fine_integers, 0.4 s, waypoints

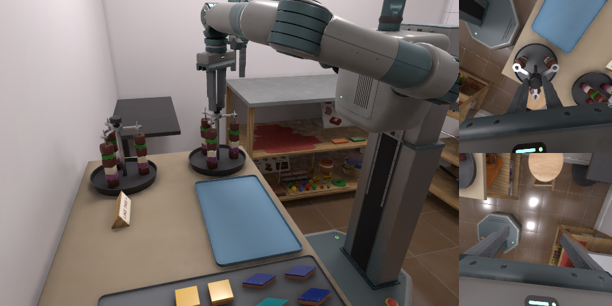R 409 -444 237, 0 0 -100, 0 -100 0, 128. L 582 -70 207, 0 -1 -100, 77 64 0, 32. Base. Camera 775 837 496, -23 -87 -44, -97 25 1
40875,-44405,23655,-31390,-5,41,12800,58235,-6951,20736,13392,28365,-79,3201,0,0,0

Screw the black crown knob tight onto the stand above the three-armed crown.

40794,-44373,23680,-31384,-7,39,12800,58129,-6877,20846,13407,28378,-59,4701,8,-18,-2
